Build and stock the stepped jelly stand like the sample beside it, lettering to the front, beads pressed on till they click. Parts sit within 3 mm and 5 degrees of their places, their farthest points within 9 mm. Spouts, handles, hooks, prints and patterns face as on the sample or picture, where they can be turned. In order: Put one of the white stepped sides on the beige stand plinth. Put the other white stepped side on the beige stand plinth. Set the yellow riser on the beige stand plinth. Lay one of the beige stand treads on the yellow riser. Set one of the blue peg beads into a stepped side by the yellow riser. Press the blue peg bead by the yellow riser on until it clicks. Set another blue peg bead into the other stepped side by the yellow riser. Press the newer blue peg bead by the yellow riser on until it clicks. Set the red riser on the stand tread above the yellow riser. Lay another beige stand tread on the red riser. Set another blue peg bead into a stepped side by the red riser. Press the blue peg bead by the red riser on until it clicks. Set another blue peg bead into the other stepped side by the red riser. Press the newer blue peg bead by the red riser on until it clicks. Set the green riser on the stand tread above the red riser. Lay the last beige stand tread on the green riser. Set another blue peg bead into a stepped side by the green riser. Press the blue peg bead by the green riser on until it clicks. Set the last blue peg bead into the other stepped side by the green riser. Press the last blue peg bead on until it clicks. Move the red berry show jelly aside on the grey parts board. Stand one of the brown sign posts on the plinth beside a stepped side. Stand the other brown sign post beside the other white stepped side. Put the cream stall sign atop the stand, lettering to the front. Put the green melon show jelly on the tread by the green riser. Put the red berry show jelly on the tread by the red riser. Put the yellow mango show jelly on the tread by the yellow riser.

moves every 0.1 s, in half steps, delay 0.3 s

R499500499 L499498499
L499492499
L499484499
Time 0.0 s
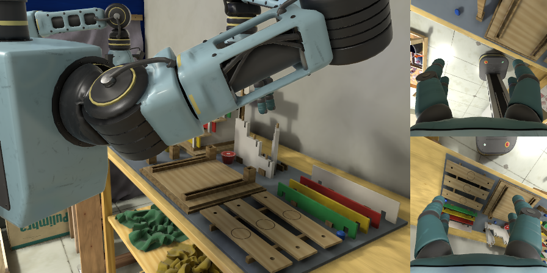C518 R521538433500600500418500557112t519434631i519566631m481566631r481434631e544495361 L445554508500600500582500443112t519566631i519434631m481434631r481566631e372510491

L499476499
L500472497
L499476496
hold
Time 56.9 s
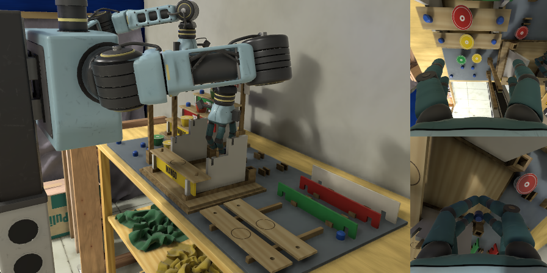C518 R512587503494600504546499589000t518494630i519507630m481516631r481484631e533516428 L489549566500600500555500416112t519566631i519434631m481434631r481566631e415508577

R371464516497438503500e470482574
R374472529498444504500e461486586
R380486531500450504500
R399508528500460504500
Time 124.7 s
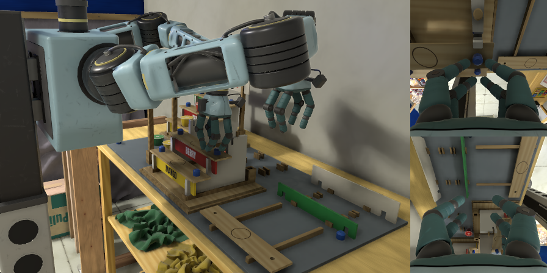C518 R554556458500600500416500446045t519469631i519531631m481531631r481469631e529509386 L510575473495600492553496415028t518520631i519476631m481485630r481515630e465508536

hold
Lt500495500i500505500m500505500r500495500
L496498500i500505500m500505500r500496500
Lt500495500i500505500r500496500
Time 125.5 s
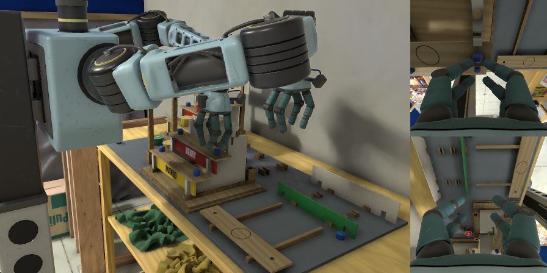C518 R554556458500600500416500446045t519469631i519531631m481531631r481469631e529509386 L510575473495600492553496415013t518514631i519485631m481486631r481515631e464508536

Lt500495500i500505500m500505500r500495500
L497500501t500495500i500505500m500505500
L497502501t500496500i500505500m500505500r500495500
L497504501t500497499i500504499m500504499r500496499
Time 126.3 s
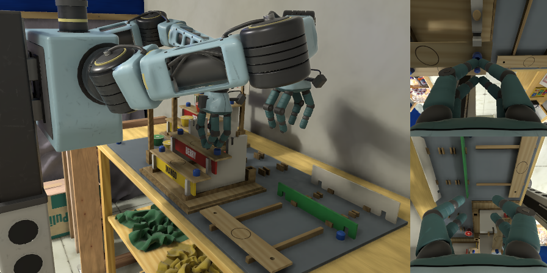C518 R554556458500600500416500446045t519469631i519531631m481531631r481469631e529509386 L510575473495600492553496415000t518505631i519493631m481494631r481507631e465508535

L496522500t500497498i500504498
L496528500
Lt500493496i500508496m500510495r500490495
L498522499498500504500t500493497i500506498m500508496r500492496
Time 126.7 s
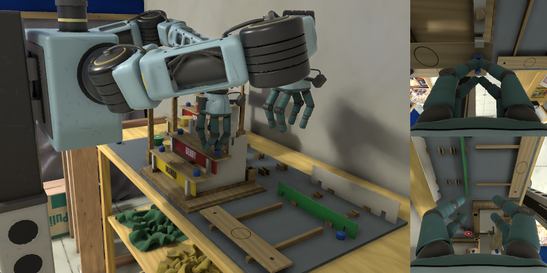C518 R554556458500600500416501446045t519469631i519531631m481531631r481469631e529509386 L510576473496600493553496415000t518506632i519495630m481494631r481507631e465507535

L498506499
L497492501m500508496r500492496
L497488501
Lt500492498i500508498m500510496r500490496
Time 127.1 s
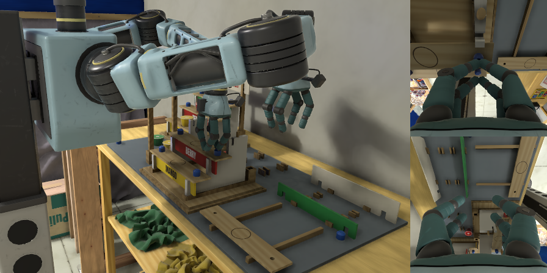C518 R554556458501600500416501446045t519469631i519531631m481531631r481469631e529509387 L510577473496600493553496415000t518507631i519495628m481495631r481506631e465508535

Lt500492497i500511496m500511495r500489495
Lt500491496i500512495m500512494r500488494
Li500514494m500513494r500486494
R498502499t500506500i500494500m500494500r500505500 Lm500513493
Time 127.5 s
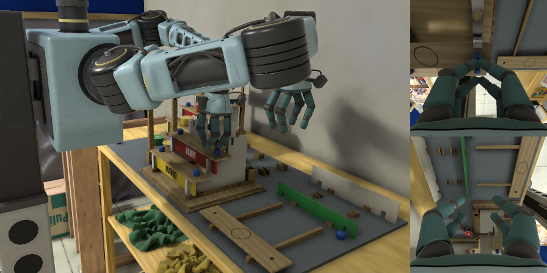C518 R555556458500600500416500446045t519469631i519531631m481531631r481469631e529509386 L510575473494600492553496415000t518505631i519493631m481495631r481506631e465507535

R504510500t500512500i500488500m500489500r500511500 Lt500498498i500507496m500506496r500493496
R510524498t500506500i500495500m500495500r500506500 L497494501t500510500i500493499m500492499r500507499
R522548494t500505499i500490498m500491498r500509499 L496484505t500518500i500484500m500483500r500517500
R533574488t500503500i500496500m500496500r500503500 L494470515t500517501i500483501m500483501r500517501
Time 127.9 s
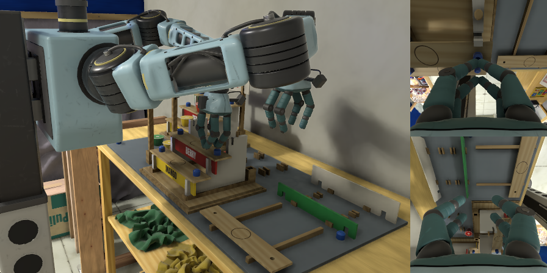C518 R555557458500600500416500446037t519474631i519527631m481527631r481472631e529509386 L510575473494600492553496415000t518505631i519494631m481495631r481506631e465507535

R546596485t500501500i500498500m500498500r500502500 L487458540t500511500r500513501
R551608483t500507498i500489497m500490497r500510497 L480448572501500498500
R554614482t500501500i500499500m500499500r500502500 L472446601i500498500r500502500
R553616484t500506499i500490497m500491498r500509498e511534516 L468448619503500497500m500499500
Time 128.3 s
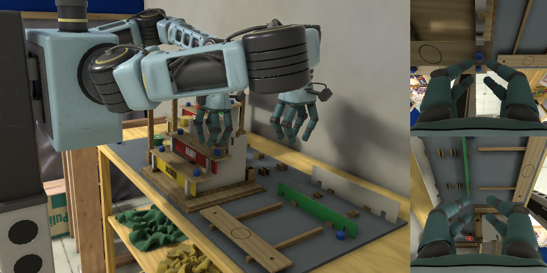C518 R560568457500600500416500446024t519480631i519520631m481520631r481479631e530513386 L510571475494600492553496415027t518522631i519479631m481479631r481521631e463505537

R550610485t500497501i500503501m500503501r500497501e511532520 L464454628505500498500
R543600486t500498501i500504501m500503501r500497501e510528522 L465460631
R532578487t500497501m500505502r500496502e510524522 L465462633504500500500
R518556493 L463464632504500500500
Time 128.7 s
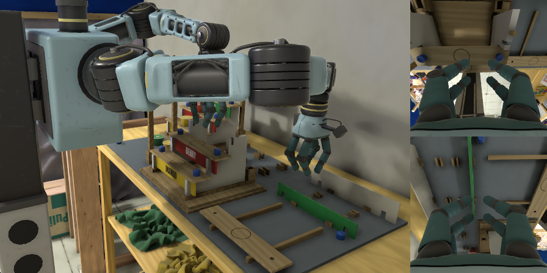C518 R570587454499600500416499446014t519483630i519513629m481515629r481485629e531519389 L505563494497600493553496415030t518523631i519477631m481477631r481523631e453501551

R506530496 L462464634507500499500
L462466634507500499500
L464466635507500499500
L464466635505500498500e421504538
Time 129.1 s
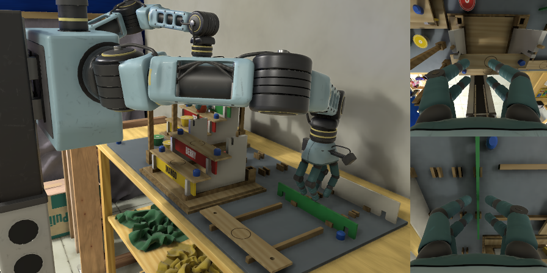C518 R574599452500600500416500446022t519481631i519519631m481519631r481481631e533522391 L500556516498600495553497415030t518523631i519477631m481477631r481523631e439500564

L464472635505500498500e423506532
L465482633
L466500620504500500500
L472520601
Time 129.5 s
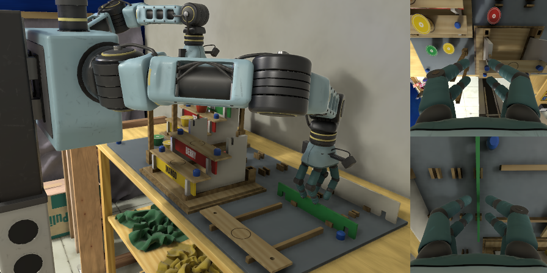C518 R574599452500600500416500446022t519481631i519519631m481520631r481481631e532523391 L494551539500600498553498415030t518523631i519477631m481477631r481523631e424501572

L480534567504500500500
L488538538
L494528515
hold
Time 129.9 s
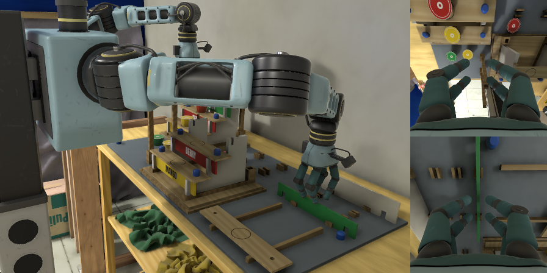C518 R574599452500600500416500446022t519481631i519519631m481520631r481481631e532523391 L489553557500600499553499415030t518523631i519477631m481477631r481523631e415505576

R498498499
L498500499
hold
hold
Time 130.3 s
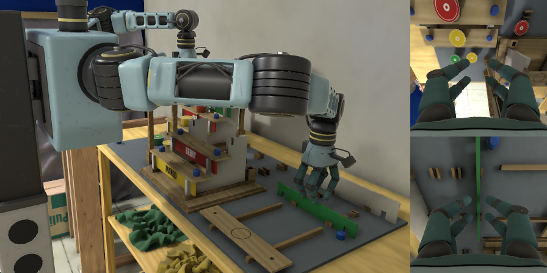C518 R574599452500600500416500446022t519481631i519519631m481520631r481481631e532523391 L489556559500600500553500415030t518523631i519477631m481477631r481523631e414506576

hold
hold
R497498501 L499498497
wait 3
R498512499t500505500i500496500m500494500r500505500
R498524499
R498534499t500505500i500496500r500506500
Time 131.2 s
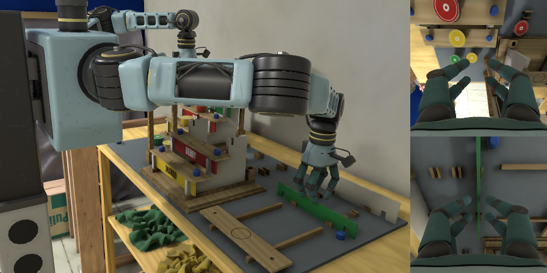C518 R574599453500600500416500446022t519481631i519519631m481520631r481481631e533523391 L489556559500600500553500415030t518523631i519477631m481477631r481523631e414506576

R498534499t500505500i500496500m500494500r500506500
R496524498t500505500i500496500m500494500r500506500
Rt500505500i500496500r500506500
Rt500505500i500496500m500494500r500506500
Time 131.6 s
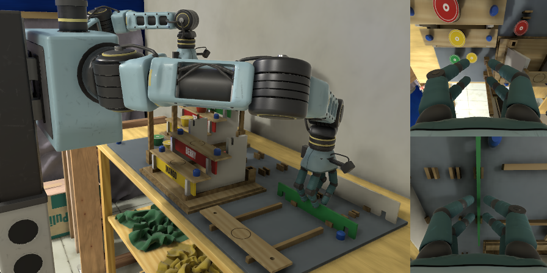C518 R574604453500600500416500446013t519486631i519515631m481514631r481486631e533524392 L489556559500600500553500415030t518523631i519477631m481477631r481523631e414506576

R498498499t500505500i500496500m500497500r500503500
Rt500499500i500496500m500499499r500500499
Rt500501500i500499500m500497499r500503499
Rt500510495i500486494m500482492r500517492
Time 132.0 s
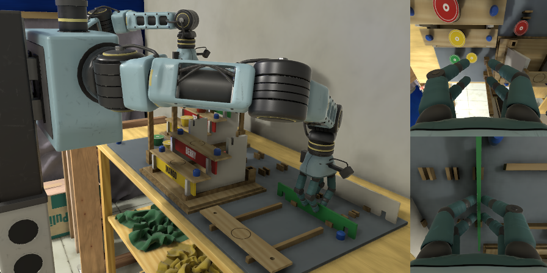C518 R574606453500600500416500446004t519491631i519511631m481510632r481491632e533525392 L489556559500600500553500415030t518523631i519477631m481477631r481523631e414506576

Rt500521489i500474484m500470482r500530482
Rt500526484i500465475m500462472r500538472
hold
Rt500524485r500536473
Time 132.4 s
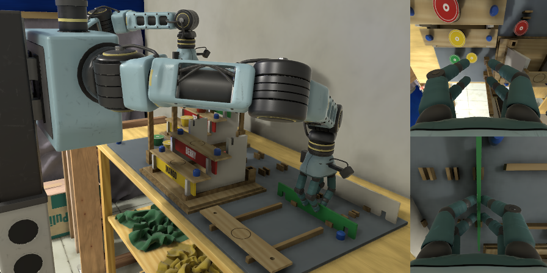C518 R574606453500600500416500446000t519492631i519509631m481508631r481492631e533525392 L489556559500600500553500415030t518523631i519477631m481477631r481523631e414506576

R498496499
R498484499
R497466501500498500500
R494436504500480500500
R489412506500460500500
R481398514500440500500
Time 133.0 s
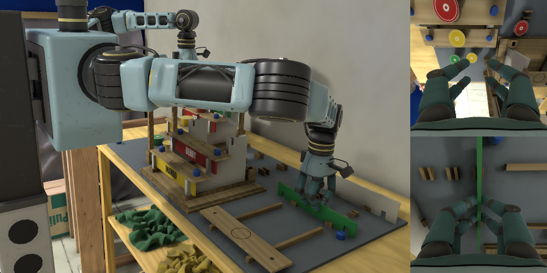C518 R574604453500600500416500446000t519493630i519508630m481508631r481493631e533524392 L489556559500600500553500415030t518523631i519477631m481477631r481523631e414506576

R472398519500430500500e496462498
R462408527499424502500
R456420531499422502500
R451434538499422502500
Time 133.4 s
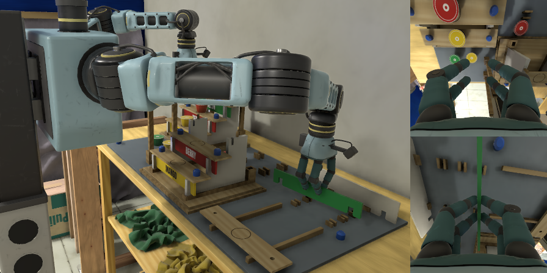C518 R572590454501600500431501428000t519493630i519508630m481508631r481493631e532519390 L489556559500600500553500415030t518523631i519477631m481477631r481523631e414506576

R448444539500422500500
R446454540500422500500
R446460540500422500500
R445466542499424502500
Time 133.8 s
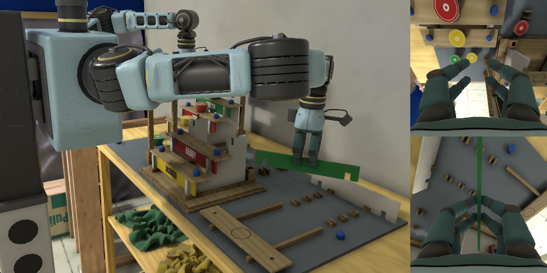C518 R565577460500600500471500404000t519493630i519508630m481508631r481493631e532515391 L489556559500600500553500415030t518523631i519477631m481477631r481523631e414506576

R443470541499424502500
R442474543501424503500
R443476541502422501500e504486530
R443476541502422501500e504484532
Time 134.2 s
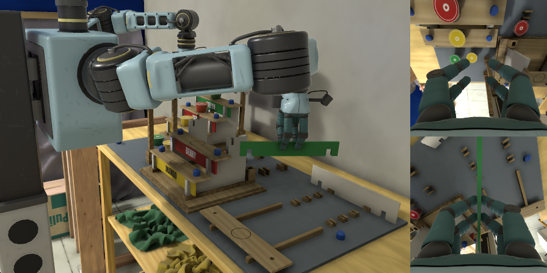C518 R556570467500600500516500401000t519493630i519508630m481508631r481493631e532513394 L489556559500600500553500415030t518523631i519477631m481477631r481523631e414506576

R443476541500422500500
R442476543500422500500t500523486i500466475
R442478543500424500500
R442478543502424501500
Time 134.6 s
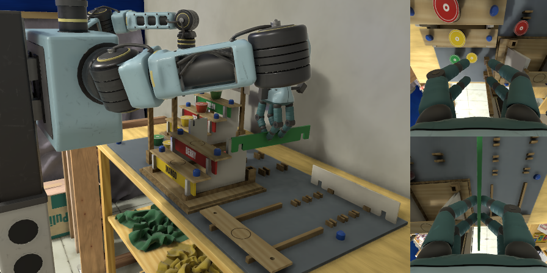C518 R547566474500600500559500419000t519493630i519508630m481508631r481493631e533510399 L489556559500600500553500415030t518523631i519477631m481477631r481523631e414506576

R442476543501424503500 L498500499
R440474544501422503500
R437474545500422500500e499486552
R434476548500422500500e497484553
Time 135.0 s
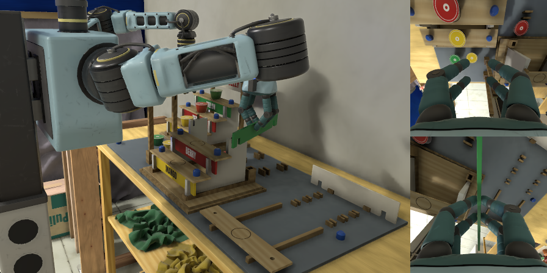C518 R537562482500600500589500454000t519493630i519508630m481508631r481493631e533509406 L489556559500600500553500415030t518523631i519477631m481477631r481523631e414506576

R430478551500424500500
R426484555502424501500
R423490558502426501500
R428506556502432501500
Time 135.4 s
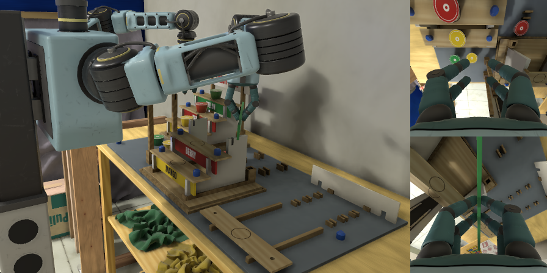C518 R526558490500600499600500499000t519493630i519508630m481508631r481493631e533506415 L489556559500600500553500415030t518523631i519477631m481477631r481523631e414506576

R436524547500444500500
R457536529502460501500
R477538514502476501500
R492528503501488503500
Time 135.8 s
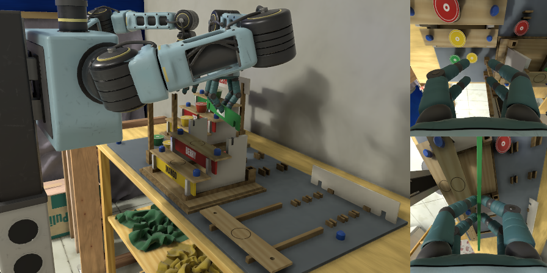C518 R514557500500600499591500541000t519493630i519508630m481508631r481493631e532507427 L489556559500600500553500415030t518523631i519477631m481477631r481523631e414506576

hold
hold
hold
hold
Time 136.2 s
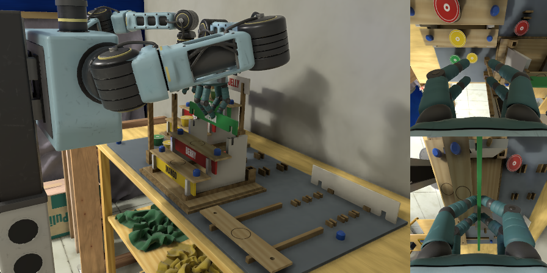C518 R510563503499600500584501554000t519493630i519508630m481508631r481493631e532509430 L489556559500600500553500415030t518523631i519477631m481477631r481523631e414506576

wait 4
R500500496
hold
hold
hold
R497504497500500496500
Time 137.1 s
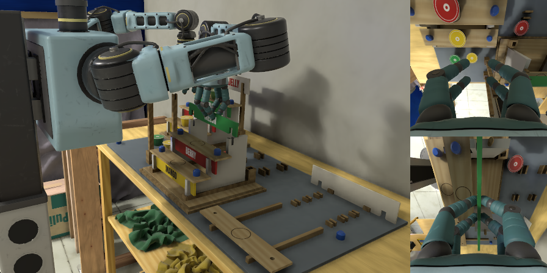C518 R510564503499600500584501554000t519493630i519508630m481508631r481493631e532509429 L489556559500600500553500415030t518523631i519477631m481477631r481523631e414506576

R495508496501498494500
R495512496501498494500
R497512497t500522487i500466474r500536474
R499514497501500498500
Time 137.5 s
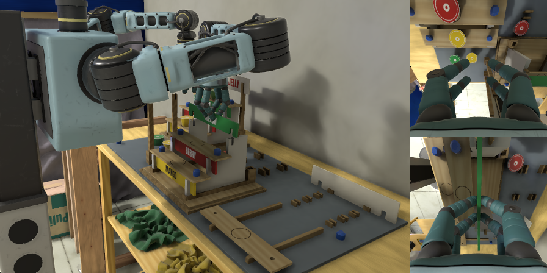C518 R510564503501600499584500554000t519493630i519508630m481508631r481493631e532509430 L489556559500600500553500415030t518523631i519477631m481477631r481523631e414506576

R499518497
R499526497
R499530497
R499534497e501510503
